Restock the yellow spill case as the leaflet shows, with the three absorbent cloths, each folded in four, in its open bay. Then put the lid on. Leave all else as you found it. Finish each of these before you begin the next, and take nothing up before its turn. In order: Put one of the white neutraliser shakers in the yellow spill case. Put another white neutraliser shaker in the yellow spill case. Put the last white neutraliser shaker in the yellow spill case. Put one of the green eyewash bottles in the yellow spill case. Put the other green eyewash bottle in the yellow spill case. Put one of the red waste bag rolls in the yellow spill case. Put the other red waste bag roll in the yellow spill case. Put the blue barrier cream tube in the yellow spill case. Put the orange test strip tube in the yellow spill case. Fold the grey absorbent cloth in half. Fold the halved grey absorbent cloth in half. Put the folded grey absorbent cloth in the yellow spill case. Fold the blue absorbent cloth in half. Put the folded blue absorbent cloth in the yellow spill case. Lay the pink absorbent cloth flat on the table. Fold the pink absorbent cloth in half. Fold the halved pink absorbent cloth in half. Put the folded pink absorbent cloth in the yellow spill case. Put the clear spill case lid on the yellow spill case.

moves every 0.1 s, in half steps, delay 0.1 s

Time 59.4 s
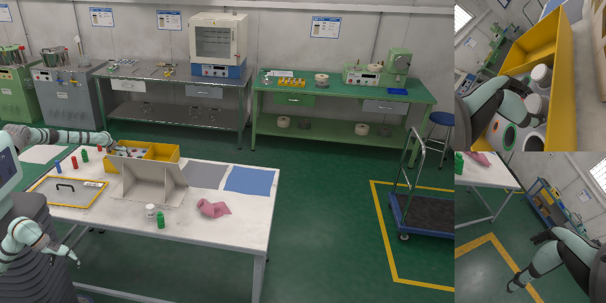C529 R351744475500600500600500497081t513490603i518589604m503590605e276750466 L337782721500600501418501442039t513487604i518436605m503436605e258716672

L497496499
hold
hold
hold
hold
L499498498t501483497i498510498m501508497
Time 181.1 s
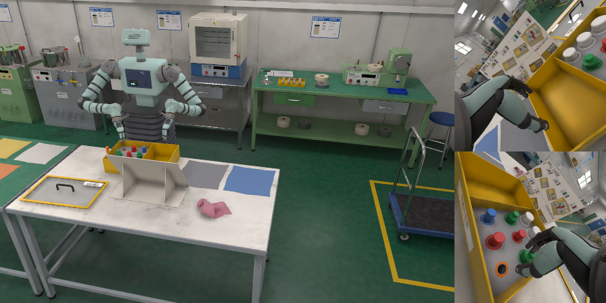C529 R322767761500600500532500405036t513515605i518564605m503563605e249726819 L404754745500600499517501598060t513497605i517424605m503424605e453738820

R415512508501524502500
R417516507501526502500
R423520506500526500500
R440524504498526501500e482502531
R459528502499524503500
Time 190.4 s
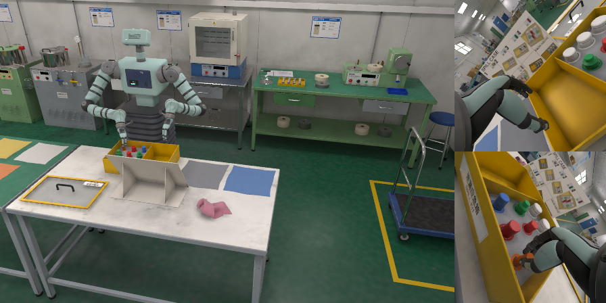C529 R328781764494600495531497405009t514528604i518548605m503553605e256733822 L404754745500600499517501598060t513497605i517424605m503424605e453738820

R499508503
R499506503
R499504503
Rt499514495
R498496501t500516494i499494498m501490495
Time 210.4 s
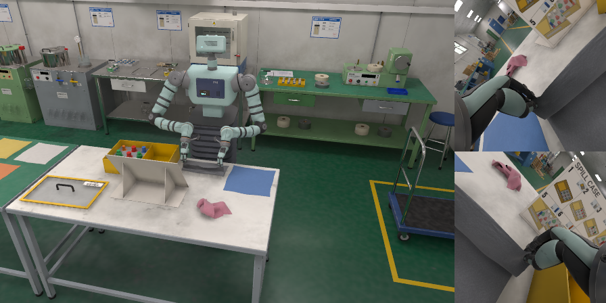C529 R434783719500600500476500403000t510539602i517546605m503548604e379740785 L491783706500600500524500597000t513461602i518453605m503456603e555750772

R492484470 L494488474
L498490492
R501496506 L503496510
R506502526 L509502527
R510508540 L512508539e520502524
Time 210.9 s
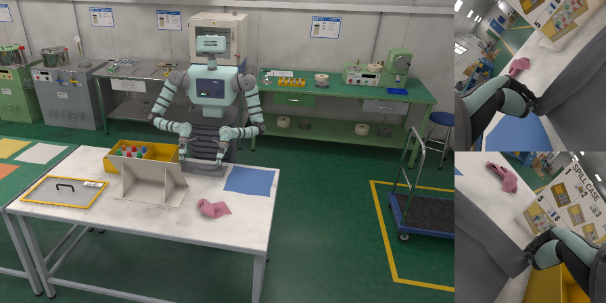C529 R433781715500600500476500403000t510539602i517546605m503548604e379740784 L490781703500600500524500597000t513461602i518453605m503456603e555750771

R510512540 L509512538
R508514534 L509516533
R508518530e499504516 L509520529
R508522530e498504514 L507522528
R507522528 L507522528
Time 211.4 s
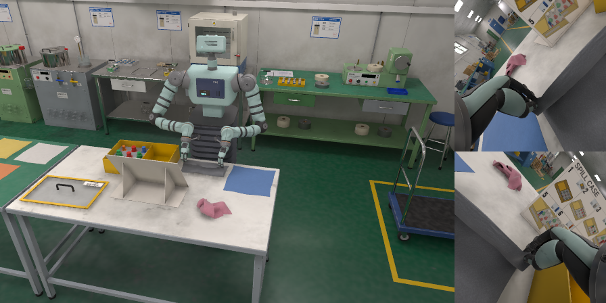C529 R436786724500600500476500403000t510539602i517546605m503548604e379742790 L493786712500600500524500597000t513461602i518453605m503456603e559750778

R507522528 L509520529
R508522530 L508522530
R508522530 L507522528
R505520524 L507520523
R505518520 L505516520
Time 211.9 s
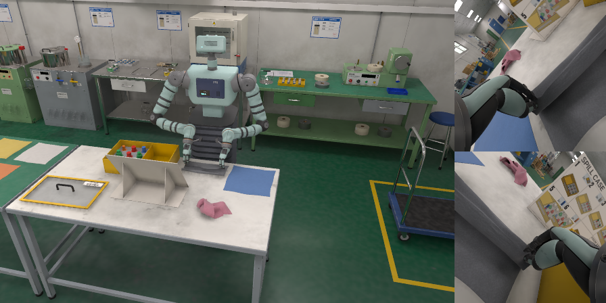C529 R437793732500600500476500403000t510539602i517546605m503548604e380744795 L494793719500600500524500597000t513461602i518453605m503456603e562750784

R503512516 L505512515
R501508511 L503508512
R501504506
hold
hold
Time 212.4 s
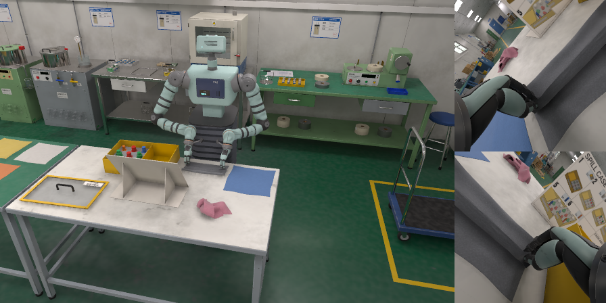C529 R438796734500600500476500403000t510539602i517546605m503548604e381745797 L495796722500600500524500597000t513461602i518453605m503456603e563750787

hold
R502496508t506522488i499483491m501491496 L503498507t503478488i498518492m501505498
R502496514t504510496i499491496m501495498 L505496515t501490495i499510496m501501500
R503496516t503491502i500505500m501505500e498500505 L504496518t500510501i499496500m500491502
R504494518t503490503i500504501m501502501e498500505 L503494516t499510502i499497500m500495502
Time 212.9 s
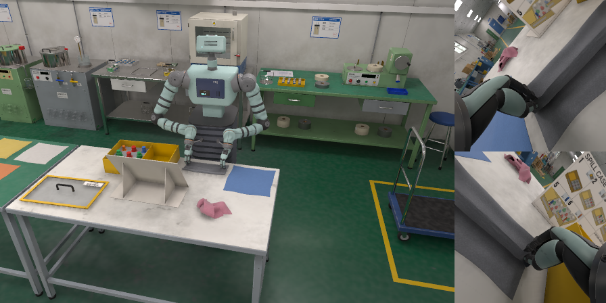C529 R439796737500600500476500403000t510538602i517547605m503548605e380745798 L496796725500600500524500597000t513463602i519452605m504454604e563750789

R503492516t503483503i500510501m501508501 L505494515t500516503i499491501m500489502
R503492516t501491502i500505501m500503501 L504492518t500509502i500495501m500496501
R506492517t500491500i500507500m500507500 L504490518t500509500i500492500m500493500
R506490517t500499500i500500499m500501500 L503490516t500501500i500499500m500499500
R505488515t500496500i500504500m500504500 L502490514t500504500i500496500m500496500e507496505
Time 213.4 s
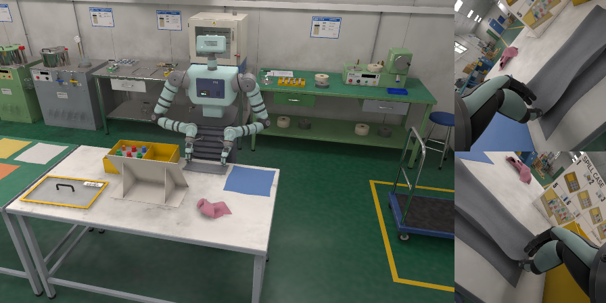C529 R440794741500600500476500403020t513523605i517556605m503556605e381746802 L497794729500600500524500597021t513477604i518444605m503444605e565750792

R502488514t500499500i500501500m500501500 L502490514t500502500i500498500m500498500
R503490510t500497500i500504500m500503500 L503488512t500503500i500497500m500497500
R502488508i500502500 L502488508
R502486508t500497500i500503500m500503500 L501486506t500502500i500498500m500498500
R501486506 L501484506t500502500i500498500m500498500
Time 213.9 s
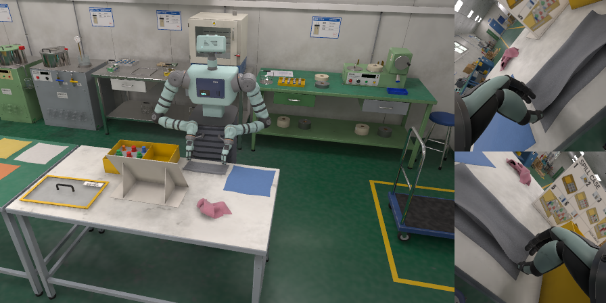C529 R440792744500600500476500403026t513520605i518559605m503559606e381746804 L497791732500600500524500597027t513480604i518441605m503441605e566749794

R503484505t500497500i500502500m500502500 L503484505t500502500m500498500
R503482505 L503482505t500503500i500498500m500498500
R500482504t500498500i500502500m500502500 L501482506
R500480504t500498500e499500498 L500480504t500503500i500498500m500498500
R500480504t500498500i500502500m500502500 L501478502
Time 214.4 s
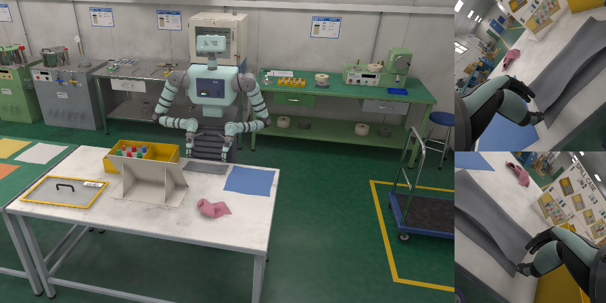C529 R441787745500600500476500403032t512517605i518561605m503562606e381746805 L498787733500600500524500597033t512483604i518438605m503438605e566749796

R501480502 L501480502
R500486500
hold
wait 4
L498498501
hold
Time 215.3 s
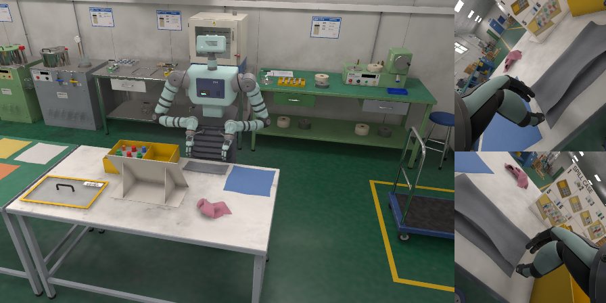C529 R441785745500600500476500403034t512516605i518563605m503563606e381747805 L498785733500600500524500597035t512485604i518437605m503437605e566750796

hold
hold
R502492499500498500500 L505492497
R504486498500494500500t500499500i500501500m500501500 L513486494i500499500m500499500
R507480497500492500500 L520480490
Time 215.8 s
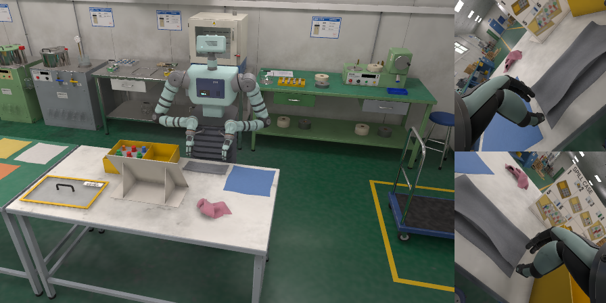C529 R441784745500600500478500403034t512516605i518563605m503563606e381747805 L499784733500600500524500597035t512485604i518437605m503437605e566749796

R508474494500488500500 L527474487t500501500e521490488
R507470492500486500500i500501500 L532468484e526486485
R507466492500484500500t501499500m500501500 L535464481t500501500i500499500m500499500
R509464491500484500500 L537464480
R509464491500484500500t500498500i500501500m500501500e494490474 L537464480t500501500i500499500m500499500
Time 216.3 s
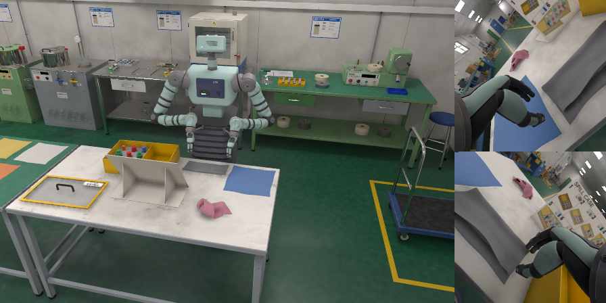C529 R443776743500600500491500400037t513515605i518564605m503564606e380745800 L508776728500600500524500597037t512485604i518436605m503436605e573746793

R509464491500484500500e492488470 L535464481
R510464493500484500500i500501500m500501500 L536464483t500501500i500499500m500499500
R508468494500484500500t500499500 L532468484
R506472495500486500500 L529472486
R505478496500490500500 L522478490
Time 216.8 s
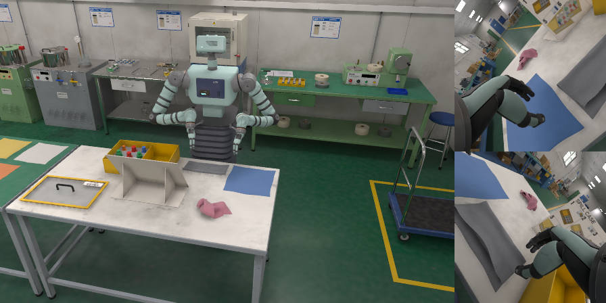C529 R446767741500600500506500400039t513513605i518565605m503565606e378742793 L517767723500600500524500597039t512486604i518435605m503435605e580741790

R503484496500494500500 L514484493
R502490499
hold
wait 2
L501496502
R496500497 L495498498
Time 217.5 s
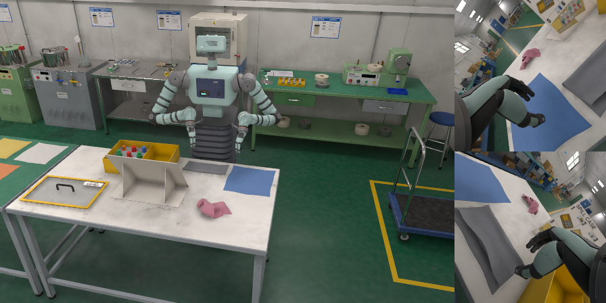C529 R446765740500600500509500400040t513513605i518565605m503565606e378742792 L519765722500600500524500597039t512486604i518435605m503434605e582740789

R495504489500504500500 L484500494
R491508482500506500500 L471504490
R488514475500510500500 L459510484
R486522467500512500500 L451516481
R484526463499514498500 L446520479
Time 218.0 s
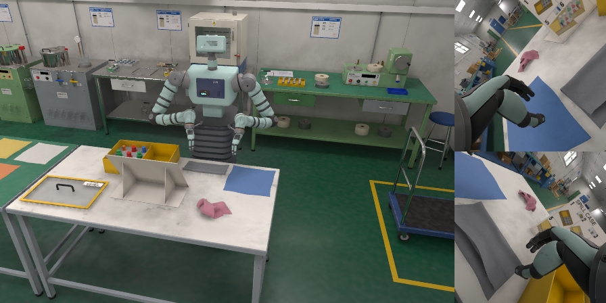C529 R444769734500600501502501400040t513513605i518565605m503565606e379742791 L511768718500600500524500597039t512486604i518435605m503434605e573745784

R484528463497514499500e501496488 L446524479500498500500
R486530467498514501500e503498488 L449528482
R489532472500514500500e509502491 L455530484
R491534476500516500500e512504497 L459532484
R492536479500516500500e514506498 L464536489
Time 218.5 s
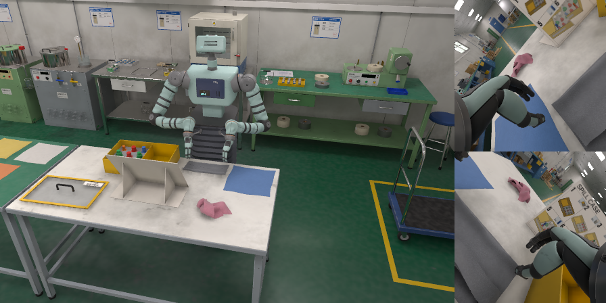C529 R440779724500600501487501401040t513513605i518565605m503565606e381742788 L497777712501600500523500597039t512486604i518435605m503434605e562749777

R495536485498514501500e515508499 L467538491
R497538488498512501500e513508500 L472538493498498501500
R497538490499508498500e508506498 L477540493
R499538494e505502497 L480542496
R498536496e504502498 L486542498
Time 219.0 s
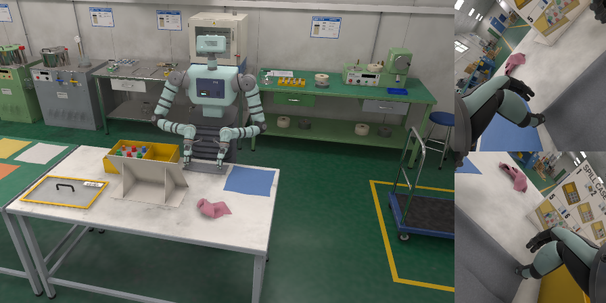C529 R439791721500600500478500402040t513513605i518565605m503565606e384743788 L490789710501600500522500597039t512486604i518435605m503434605e556750775

R499530498e504500498 L491536500
R501522502e504500498 L496528500
R501510502e502500499 L498516501
R499502503e502500499
hold
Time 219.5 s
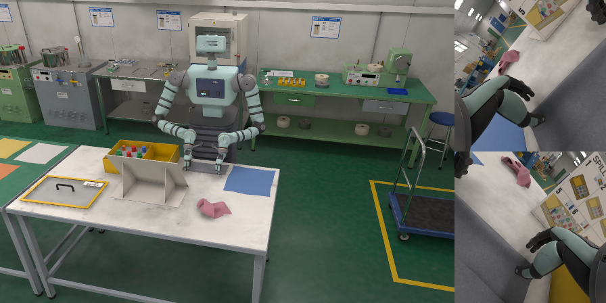C529 R439796720500600500478500402040t513513605i518565605m503565606e384744788 L488796709500600500522500597039t512486604i518435605m503434605e555750774

hold
hold
R501502502 L501502502
R501508502 L501510502
R501512502 L498514501
R500514500 L498516501
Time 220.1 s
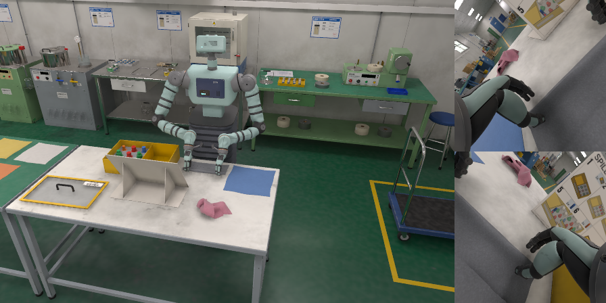C529 R439798720501600500478500402040t513513605i518565605m503565606e385744788 L488799709500600500522500597039t512486604i518435605m503434605e555750774

R501508502 L501514502
R501498502 L501508502
hold
R500498500 L502504504500500500500t501501500
R500500500
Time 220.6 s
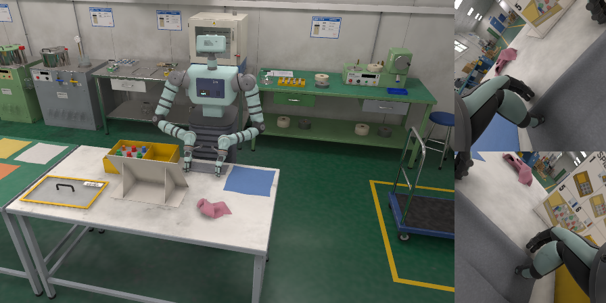C529 R439800720501600500478500402040t513513605i518565605m503565606e385744788 L488800709500600500522500597039t512486604i518435605m503434605e554750774

R500500500 L503502501t502502501
R501500502
L501502502
R501500502t500503500i500498500m500498500 Lt501498500i500502500m500501500
R502500504t501509499i500494499m500496499 L502502504t501491499i499506499m500504499
Rt500501500i500499500m500499500 L501502506t500499500i500501500m500501500
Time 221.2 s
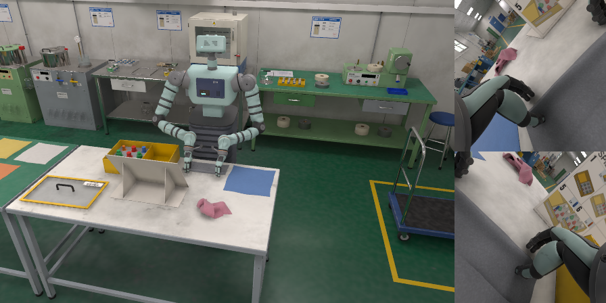C529 R439800720501600500478500402038t512514605i518564605m503565606e385744788 L488800709500600500523500597038t512486605i518436605m503435605e554750774

R500500504t501511498i500494499m500496499 L501502506t501489498i500506499m500504499
R500500504t500501500i500499500m500498500 L502502504t500499500i500501500m500502500
Rt500506499i500496499m500497499 L502502504t501495500i500503500
R502500504t501513498i500492499m500495499 L503500505t501488498i500508499m500504499
Rt500498501i500500501m500499500 Lt500500501i500502501m500503501
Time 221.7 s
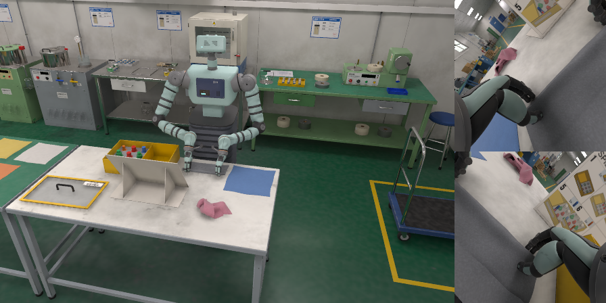C529 R440800721501600500478500402026t513521604i518559604m503560605e385744789 L488800710500600500522500597027t512479604i518440605m503439605e555751775

R500498504t500505499i500497500m500497500 L502502504t501495499i500504499m500503499
R500498504t501515495i500489497m500493498 L500500504t502486495i499510497m500507498
R500500504t503527488i499480493m501488497 L501500506t503474489i499519493m500511496
R502500504t503525488i499482493 L503500505t503475488i499518493
R503500505t502517492i499487495m500492498 L503500505t502483492m501508498
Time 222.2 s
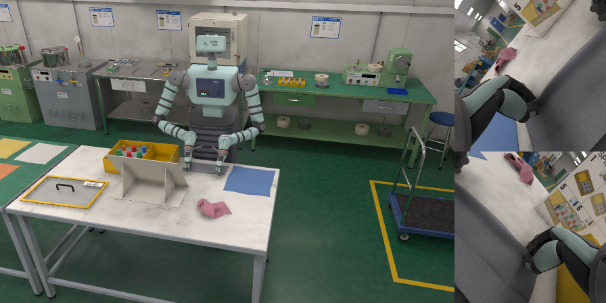C529 R440801722501600500478500402000t514537600i517548603m504551603e385745789 L489801711500600500522500597000t514463600i517452603m503449602e555751776

Lt502484492i500514495
R501498506t503518491i500485494m500494498 L500502504m500505499
R501500506i500484494m501493498 L501502506t503483491i500516494m500506499
Rt503519490i500483493m501492497 Lt503482490i499516493
R500502504t503520490i499482493m500492497 L503502505t503481490i498517493m500506498
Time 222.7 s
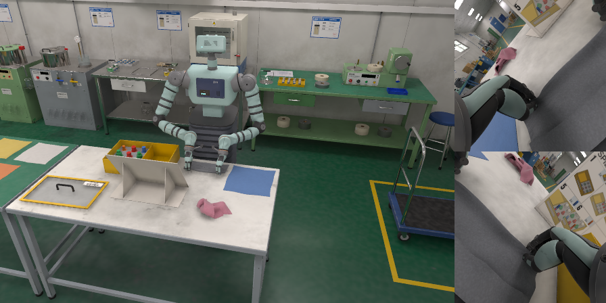C529 R440801723501600500478500402000t514537601i517549604m504549604e385745790 L489801712500600500522500597000t514461600i518452603m504452603e555751777

R500502504t503521489i499482492m500491496 Lt503480490m500507498
R501502506 L501504506
Rt502522488i498481491 L501504506t502479489
R502502504i495483492m501493497 L501502506t502479488i495517492m501507497
R500502504 Li495518492
